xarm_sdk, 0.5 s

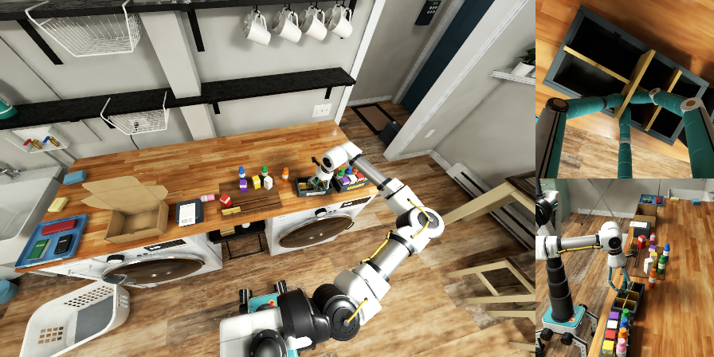R 568 -390 1105, 21 -4 -98, -8 -100 2, 7, tips 0 -7 200, 10 6 199, -10 6 200. Camera 58 -24 1935, 59 -10 -80, -18 -98 -1
arm.set_servo_cartesian([568.2, -389.6, 1104.9, 178.9, -12.1, -4.4])
arm.set_gripper_position(33)
arm.move_thumb(0.0, -6.9, 199.5)
arm.move_index(9.9, 5.5, 199.5)
arm.move_middle(-9.6, 5.9, 199.6)

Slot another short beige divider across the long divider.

arm.set_servo_cartesian([567.7, -389.6, 1092.4, 178.9, -12.3, -4.4])
arm.set_gripper_position(0)
arm.move_thumb(0.0, -2.9, 198.5)
arm.move_index(8.9, 5.5, 199.5)
arm.move_middle(-9.3, 4.9, 199.4)
